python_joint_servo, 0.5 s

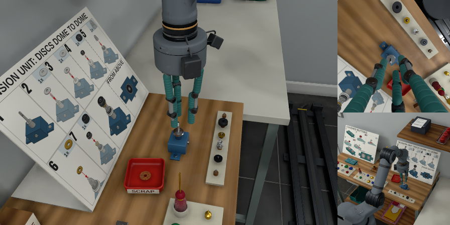R joints 21 -23 37 97 -14 54 -103, 602 -45 101, 0 0 -100, -100 0 0, 30. Torso joints 796. Camera 494 448 529, 21 -74 -63, -97 -23 -4
arm.servo_j([0.367, -0.396, 0.645, 1.685, -0.249, 0.943, -1.794])
arm.gripper.move(0.030)
torso.move(0.796)

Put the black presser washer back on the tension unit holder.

arm.servo_j([0.385, -0.520, 0.535, 2.112, -0.146, 0.574, -1.584])
